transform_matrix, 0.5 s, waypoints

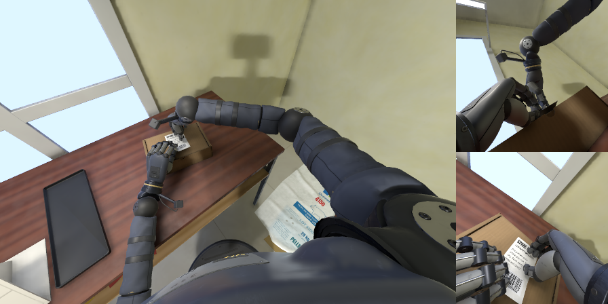R 604 54 912, -1 8 -100, 94 35 2, 24, tips 15 27 124, 21 67 126, 4 65 125, -12 67 122, -28 69 109. L 526 77 924, 86 -42 -30, -24 19 -95, 14, tips 15 -32 124, 21 -61 125, 4 -61 125, -12 -62 122, -28 -64 109. Base. Head -16 54. Camera 118 -21 1406, 56 -16 -81, -28 -96 0
right matrix: -0.351 0.936 -0.011 0.604 0.933 0.350 0.084 0.054 0.083 0.019 -0.996 0.912; gripper: 0.024; thumb: 0.015 0.027 0.124; index: 0.021 0.067 0.126; middle: 0.004 0.065 0.125; ring: -0.012 0.067 0.122; little: -0.028 0.069 0.109
left matrix: -0.459 -0.235 0.857 0.526 -0.886 0.191 -0.422 0.077 -0.064 -0.953 -0.296 0.924; gripper: 0.014; thumb: 0.015 -0.032 0.124; index: 0.021 -0.061 0.125; middle: 0.004 -0.061 0.125; ring: -0.012 -0.062 0.122; little: -0.028 -0.064 0.109
base: 0.000 0.000 0.000
head: -0.281 0.944

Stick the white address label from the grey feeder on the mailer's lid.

right matrix: -0.351 0.936 -0.029 0.604 0.932 0.352 0.082 0.053 0.087 0.001 -0.996 0.904; gripper: 0.028; index: 0.021 0.066 0.126; middle: 0.004 0.074 0.128; little: -0.028 0.068 0.109
left matrix: -0.420 -0.331 0.845 0.504 -0.907 0.195 -0.375 0.097 -0.040 -0.923 -0.382 0.923; gripper: 0.015; thumb: 0.016 -0.031 0.125; index: 0.021 -0.060 0.125; middle: 0.004 -0.062 0.125
